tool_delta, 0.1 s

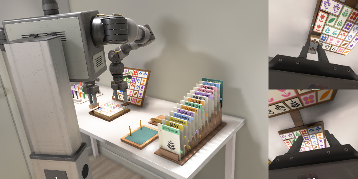R -147 570 1446, 0 100 -1, 72 0 -69, 76. L -331 577 1453, 0 100 0, 77 0 -64, 30. Base. Camera 1452, -4 33 94, 99 11 0

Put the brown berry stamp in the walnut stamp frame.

R500500500 L504500505500500507492 B500500500
